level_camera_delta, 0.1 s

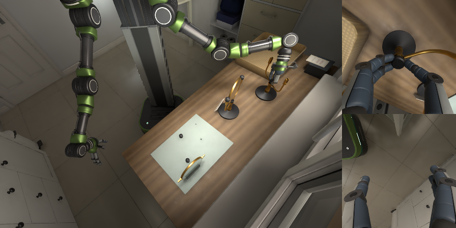R -580 955 370, 0 100 0, -11 0 -99, 126, tips 0 -75 146, 12 74 147, -12 74 147. L 525 818 726, 1 100 1, -28 1 -96, 21, tips 0 19 145, 12 -19 146, -12 -18 146. Base. Camera 946, -11 83 54, 99 13 0

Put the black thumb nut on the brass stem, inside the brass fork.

R500500500500500500500 L498501499499526501499t500501500i500499500m500499500 B500500500
